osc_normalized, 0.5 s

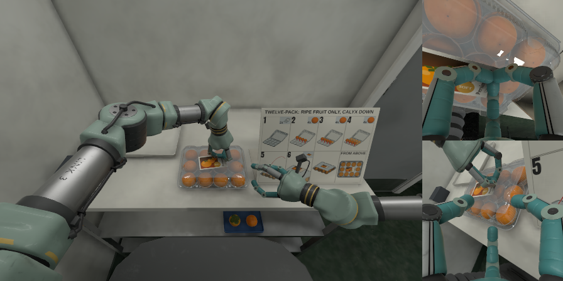R 450 -164 123, 67 66 -33, 2 -46 -89, 59, tips 0 -38 147, 33 19 147, -33 19 147. L 573 -51 57, 0 -14 -99, 87 -48 7, 0, tips 0 8 131, 6 -3 131, -7 -3 132. Base. Head 0 45. Camera 106 -2 626, 70 0 -71, 0 -100 0

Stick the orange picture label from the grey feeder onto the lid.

[0.003, -0.003, -0.002, 0.000, 0.000, 0.000, 0.16, 0.000, 0.000, 0.000, 0.000, 0.000, 0.000, 0.000, 0.000, 0.000, 0.003, 0.068, 0.168, 0.000, 0.000, 0.000, 0.65, 0.000, 0.128, 0.029, 0.118, -0.072, 0.033, -0.124, -0.072, 0.034, 0.000, 0.000, 0.000, 0.000, 0.000]
